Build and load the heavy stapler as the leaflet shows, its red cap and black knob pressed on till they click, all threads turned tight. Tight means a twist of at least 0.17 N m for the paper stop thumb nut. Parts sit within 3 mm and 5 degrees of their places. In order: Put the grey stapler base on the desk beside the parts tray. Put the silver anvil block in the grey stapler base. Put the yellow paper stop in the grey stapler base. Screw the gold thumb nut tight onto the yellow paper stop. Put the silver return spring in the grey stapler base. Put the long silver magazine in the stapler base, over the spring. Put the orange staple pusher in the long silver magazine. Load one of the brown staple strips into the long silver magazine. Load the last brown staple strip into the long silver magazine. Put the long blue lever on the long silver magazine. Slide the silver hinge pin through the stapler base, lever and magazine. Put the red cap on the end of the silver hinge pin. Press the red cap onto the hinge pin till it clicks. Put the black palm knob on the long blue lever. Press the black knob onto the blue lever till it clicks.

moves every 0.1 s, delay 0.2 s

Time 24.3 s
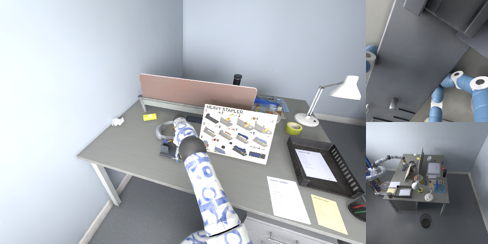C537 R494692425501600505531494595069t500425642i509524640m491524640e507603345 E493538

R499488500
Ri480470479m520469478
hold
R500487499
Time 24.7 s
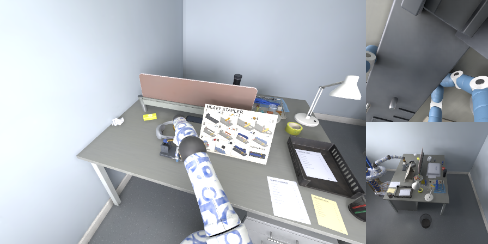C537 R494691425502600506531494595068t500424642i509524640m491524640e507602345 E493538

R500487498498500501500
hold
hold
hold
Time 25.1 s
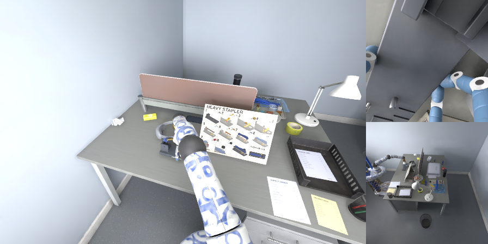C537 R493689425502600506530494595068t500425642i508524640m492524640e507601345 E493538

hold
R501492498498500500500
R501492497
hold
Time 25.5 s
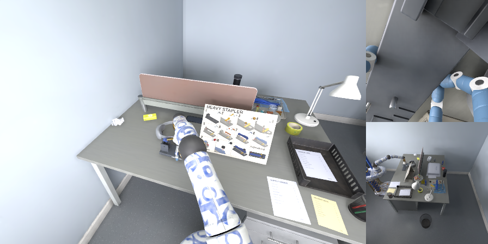C537 R493689425502600505530494595068t500425642i508524640m492524640e507601345 E493538

hold
hold
R501489498
R501485498
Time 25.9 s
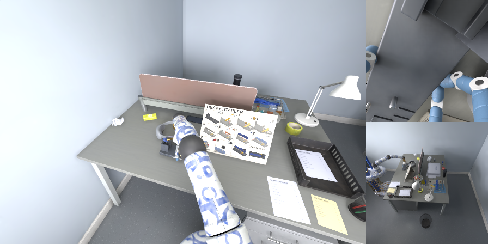C537 R494689425502600505530494595068t500425642i508524640m492524640e507601345 E493538

R500481498
R500481498498500501500
R500486498
hold
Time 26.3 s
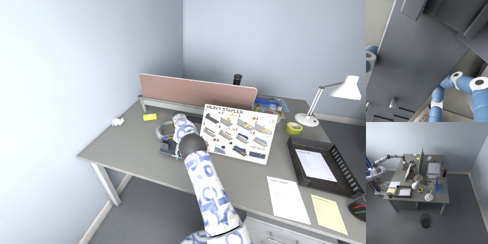C537 R494684425502600505530495595068t500425642i508524640m492524640e507598344 E493538

hold
hold
R501485498
R501477498
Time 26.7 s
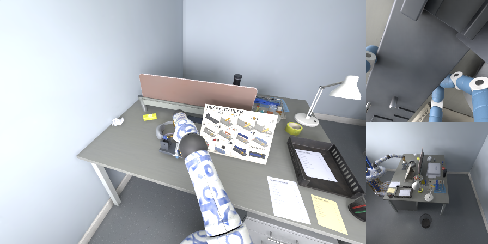C537 R494684425502600505530495595068t500425642i508524640m492524640e508598344 E493538

R500471498
R500469497
R503466494499502500500
R507464489499504500500
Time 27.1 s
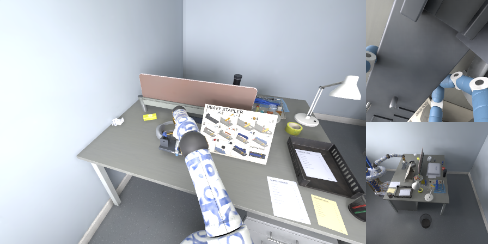C537 R494677424502600505530495595068t500425642i508524640m492524640e508595343 E493538

R511463483498506501500
R514463477498509501500
R517464473498511500500
R518466471498512500500
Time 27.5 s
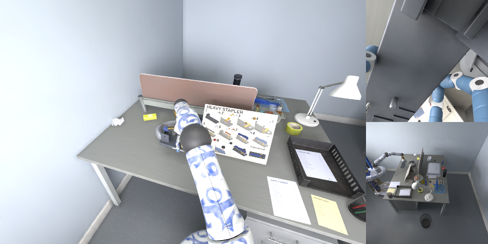C537 R497664420502600505537495593068t500425642i508524640m492524640e509584339 E493538

R519467470498512501500
R519468469498512501500
R520468469498513500500
R520469469498513500500
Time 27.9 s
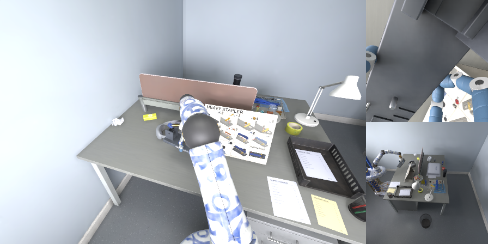C537 R506650406502600504554495584068t500425642i508524640m492524640e511564326 E493538

R520470469498513500500
R520472468498513500500
R520473467499514501500
R521474467499514501500
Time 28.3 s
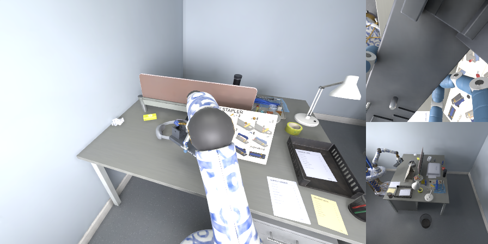C537 R515640393504600504570495572068t500425642i508524640m492524640e515552313 E493538

R521475467498514501500
R521476467498514501500
R522478466498514500500
R522479465498514501500
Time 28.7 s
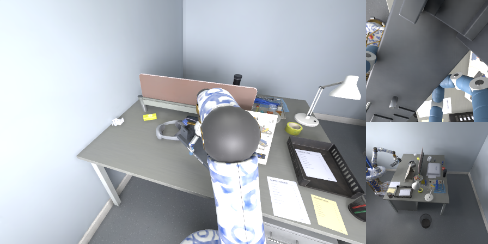C537 R523633381504600503581495558068t500425642i507524640m492524640e519546303 E493538

R521481466498515501500
R521482467498514501500
R520483469499513501500
R518484472499512501500
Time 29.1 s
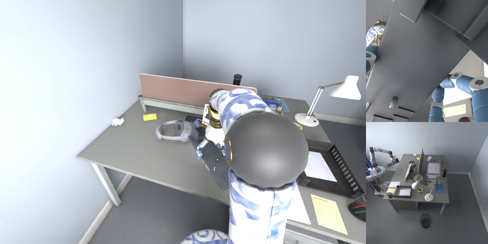C537 R533627367505600502592495539068t500425642i507524639m492524640e526540290 E493538

R515485476499510501500
R513486479499509501500
R511488482498508501500
R508489486499506501500
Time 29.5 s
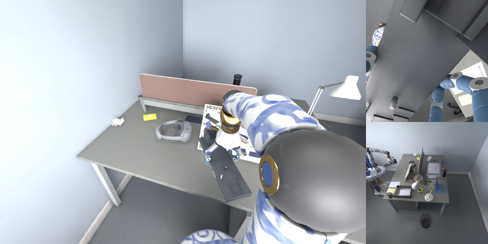C537 R540622356505600501597494523068t500425642i507524639m492524640e533537278 E493538

R505491492499503501500
hold
hold
hold
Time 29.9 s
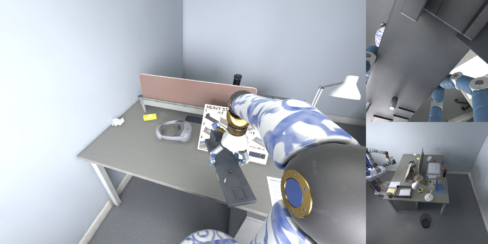C537 R544620351506600500599494516068t500425642i507524639m492524640e537536272 E493538

hold
R499494499501500502500
E494501
R500494499 E476503
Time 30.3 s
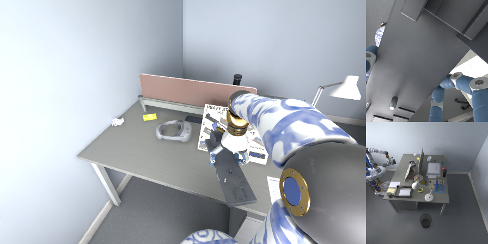C537 R544621351506600500598494516068t500425642i507524639m492524640e537536272 E493538

E449506
E418510
E390513
E366516
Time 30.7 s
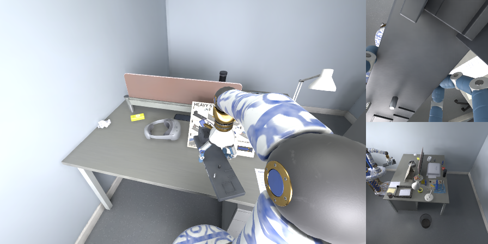C538 R528620356505600501596494529068t500425642i507524639m492524640e532536276 E485538

E349518
R500494499499500502500 E339519
E338520
E344519
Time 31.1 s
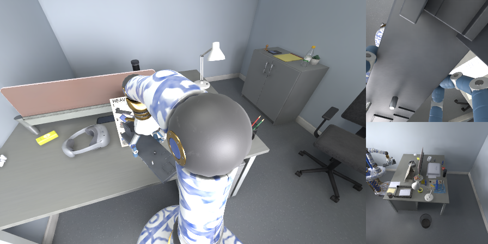C541 R457619351504600504565494576068t500425642i507524639m492524640e503535287 E452542

E360517
E383514
E412511
E444507
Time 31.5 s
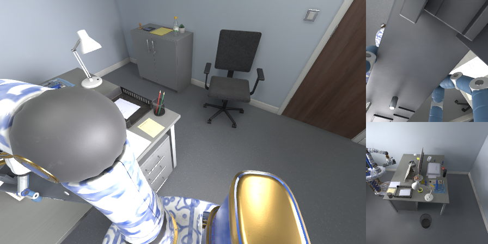C546 R393618300500600505504495600068t500425642i507524639m492524640e470534277 E414547

hold
hold
hold
hold
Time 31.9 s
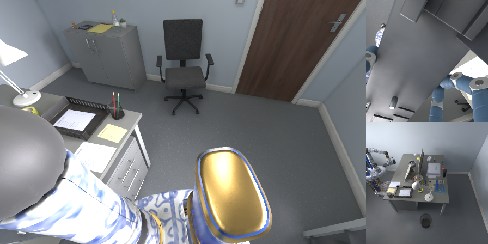C548 R381617271499600505479495598068t500425642i507524639m492524640e460533268 E400549

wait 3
B500499500
B499496498
B498492497
B497488496
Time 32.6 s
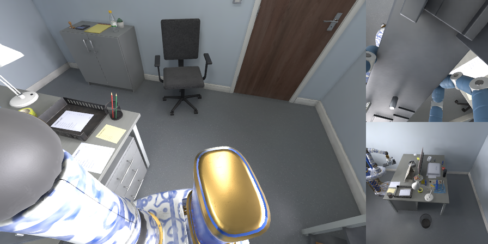C548 R380617271499600505479495598068t500425642i507524639m492524640e460533268 E400549

B496485494
B494482492
B494478491
B493474490
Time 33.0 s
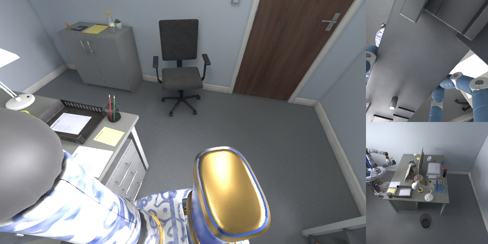C548 R380617271499600505479495598068t500425642i507524639m492524640e460533268 E400549

B492471489
B491469488
B490466487
B489463485
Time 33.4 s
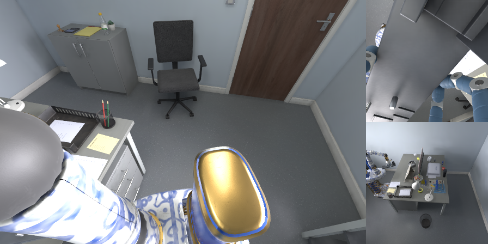C548 R380617270499600505479495598068t500425642i507524639m492524640e460533268 E400549

B489460484
B488458484
B487456483
B487454482
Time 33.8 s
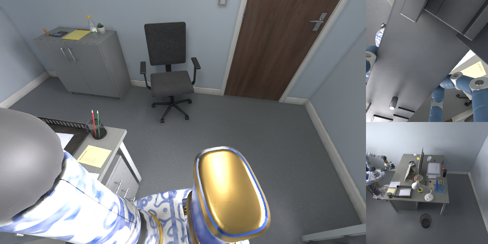C548 R380617270499600505479495598068t500425642i507524639m492524640e460533268 E400549

B487452481
B486450480
B485449480
B485448479
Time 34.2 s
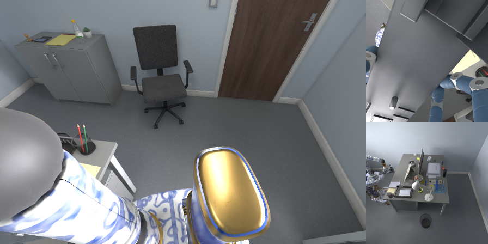C548 R380617271499600505479495598068t500425642i507524639m492524640e460533268 E400549

B485448479
B484447479
B484446479
B484446479
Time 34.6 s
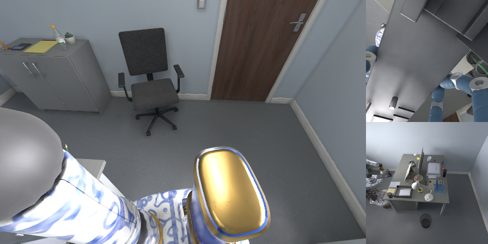C548 R380617271499600505479495598068t500425642i507524639m492524640e460533268 E400549

B485447479
B485447479
B485448479
B485448480
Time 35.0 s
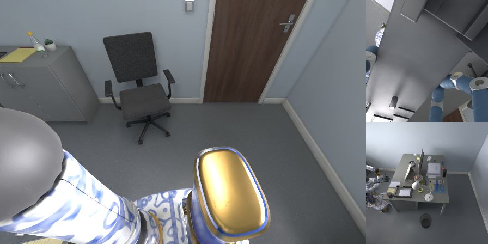C548 R380617271499600505479495598068t500425642i507524639m492524640e460533271 E400549

B485449480
B486451481
B487453481
B487455482
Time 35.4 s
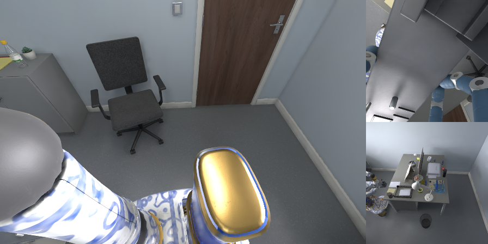C548 R380617270499600505479495598068t500425642i507524639m492524640e460533271 E400549

B487457483
B488459484
B489461485
B490464486
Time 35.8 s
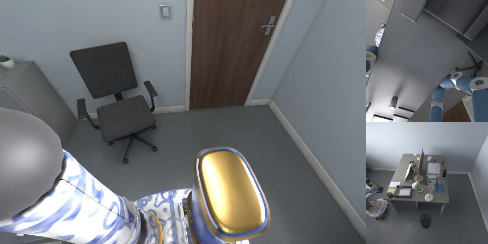C548 R380617270499600505479495598068t500425642i507524639m492524640e460533268 E400549

B491467487
B492470488
B493473490
B493477491
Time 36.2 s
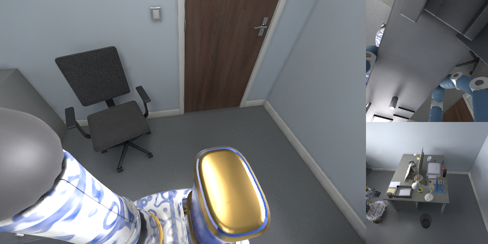C548 R380617270499600505479495598068t500425642i507524639m492524640e460533268 E400549

B494480492
B495483493
B497487495
B498491496
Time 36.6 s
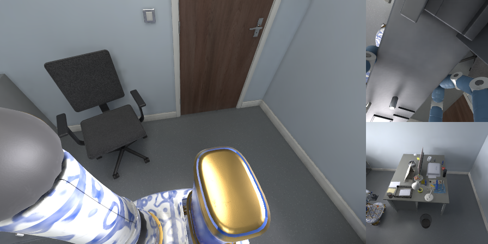C548 R380617271499600505479495598068t500425642i507524639m492524640e460533269 E400549

B498494498
hold
B503497500
B510493500
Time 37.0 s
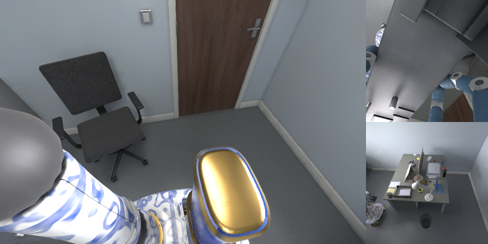C548 R380617270499600505479495598068t500425642i507524639m492524640e460533268 E400549

B517488500
B522483500
B528478500
B533474500
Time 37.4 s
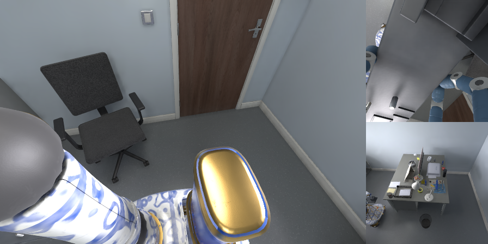C548 R380617270499600505479495598068t500425642i507524639m492524640e460533268 E400549

B538471500
B542468500
B545465500
B547464501
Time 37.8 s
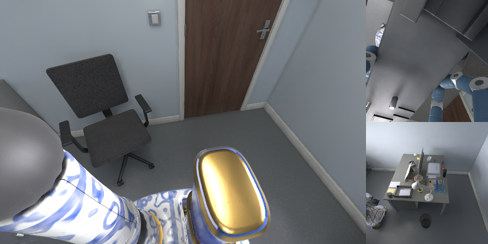C548 R380617270499600505479495598068t500425642i507524639m492524640e460533268 E400549

B548463501
B548463500
B547464500
B545465500
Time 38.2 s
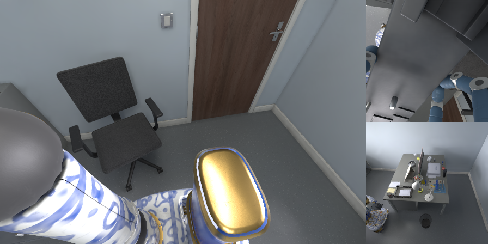C548 R380617271499600505479495598068t500425642i507524639m492524640e460533268 E400549

B543467500
B540470500
B535473501
B530477501
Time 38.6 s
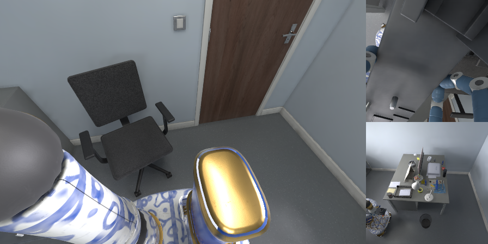C548 R380617270499600505479495598068t500425642i507524639m492524640e460533268 E400549

B525481500
B518486500
B512491500
B506496500
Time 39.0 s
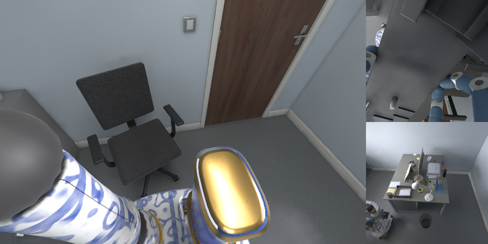C548 R380617270499600505479495598068t500425642i507524639m492524640e460533268 E400549

hold
hold
hold
hold
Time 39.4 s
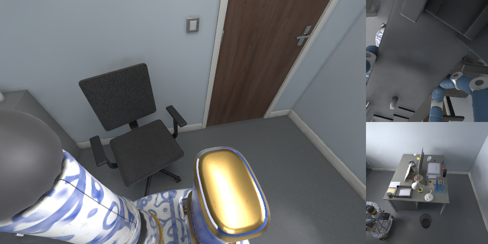C548 R380617270499600505479495598068t500425642i507524639m492524640e460533268 E400549

E501500
E509500
E525499
E549499
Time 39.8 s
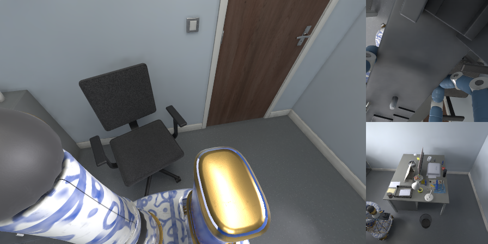C548 R380617271499600505479495598068t500425642i507524639m492524640e460533268 E400549

E576498
E602498
E625497
E645497
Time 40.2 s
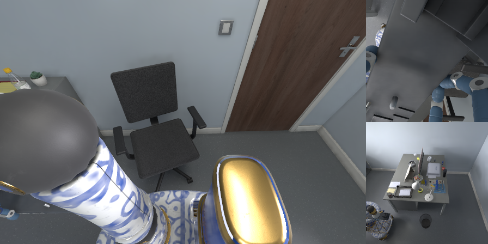C547 R392617297500600505501495600068t500425642i507524639m492524640e469533277 E413548

E660496
E670496
E676496
E676496
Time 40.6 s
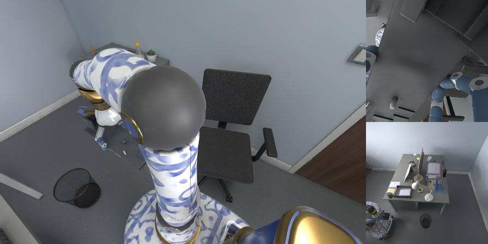C547 R449618349503600504560495580068t500425642i507524639m492524640e500533287 E449548

E672496
E662497
E648497
E629497
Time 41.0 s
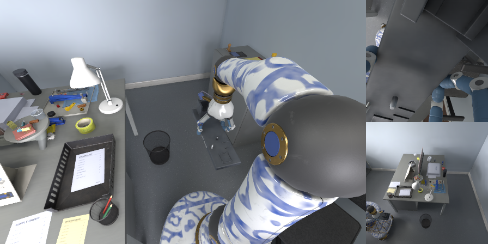C546 R543618353505600501598495517068t500425642i507524639m492524640e537534273 E492547

E606498
E580498
E552499
hold
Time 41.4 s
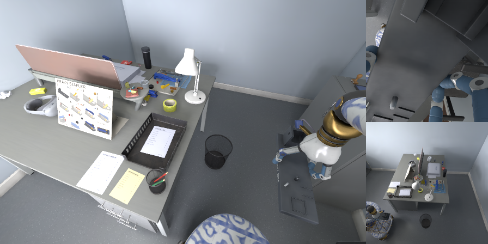C545 R599618313505600498593495463068t500425642i507524639m492524640e552534249 E524546

hold
hold
hold
hold
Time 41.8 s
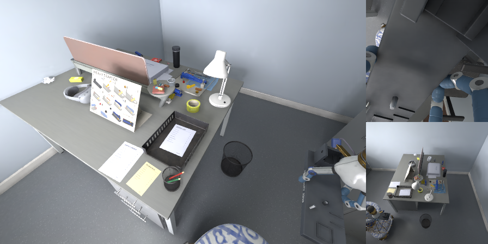C545 R609618299504600497587495451068t500425642i507524639m492524640e554534242 E531546

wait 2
B501500500
B505500500
B511500500
B517500500
B523500500
B528499500
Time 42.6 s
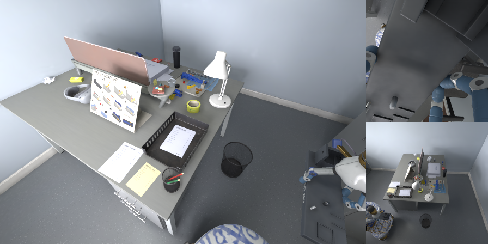C545 R609618299505600498587495451068t500425642i507524639m492524640e554534242 E531546

B533499500
B537500500
B541500500
B543499500
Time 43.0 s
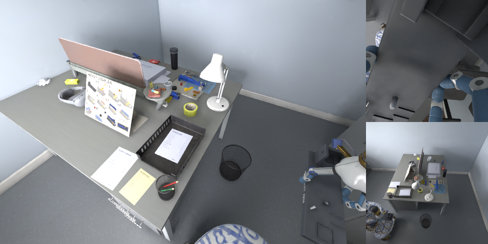C545 R609618299504600498587495451068t500425642i507524639m492524640e555534244 E531546

B546499499
B547499499
B549500500
B549500500
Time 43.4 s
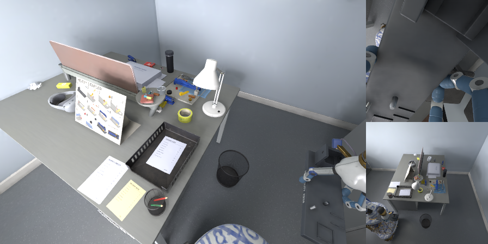C545 R609618299504600498587495451068t500425642i507524639m492524640e554534242 E531546

B549499500
B547499500
B546500500
B543500500
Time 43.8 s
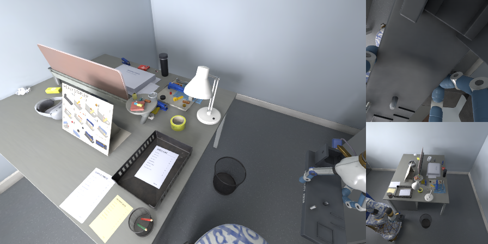C545 R609618299504600497587495451068t500425642i507524639m492524640e554534241 E531546

B540499500
B537499500
B532500500
B527500500
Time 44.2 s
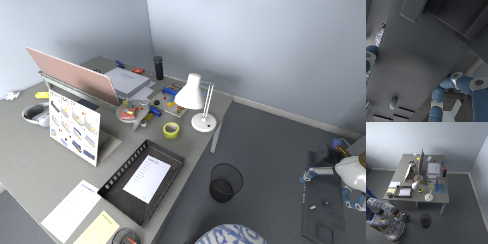C545 R609618299504600497587495451068t500425642i507524639m492524640e554534241 E531546

B522500499
B517500499
B511500500
hold
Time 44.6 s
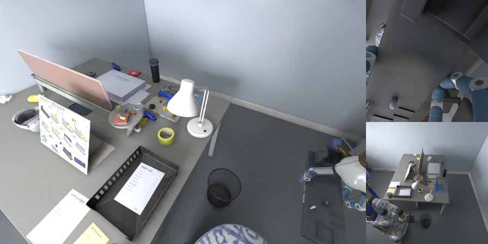C545 R609618299504600497587495451068t500425642i507524639m492524640e554534242 E531546

B502499500
B505497500
B510494500
B515491500
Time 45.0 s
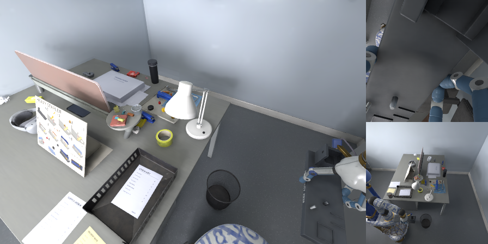C545 R609618299504600497587495451068t500425642i507524639m492524640e554534242 E531546

B519489500
B523487500
B527485500
B531483500
